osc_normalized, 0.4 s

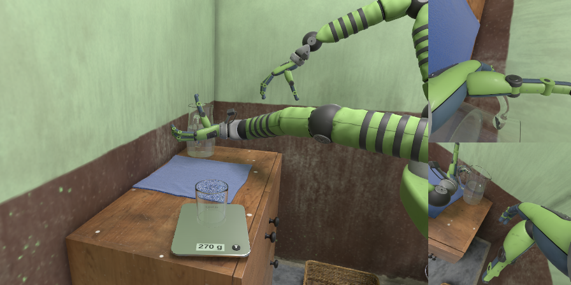R 608 -392 234, 0 0 -100, 100 0 0, 118, tips 15 -28 141, 23 111 144, 6 111 144. L 946 -133 163, 91 -30 29, -41 -77 50, 86, tips 123 9 92, 23 -92 144, 6 -92 144. Camera 486 935 421, 29 -91 -29, -95 -30 1

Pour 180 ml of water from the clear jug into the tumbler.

[0.000, 0.000, 0.000, 0.000, 0.000, 0.000, -1.00, 0.000, 0.000, 0.000, 0.000, 0.000, 0.000, 0.000, 0.000, 0.000, 0.003, -0.002, 0.001, 0.000, 0.000, 0.000, -0.37, -0.002, -0.002, 0.003, 0.000, 0.049, 0.000, 0.000, 0.059, 0.000]
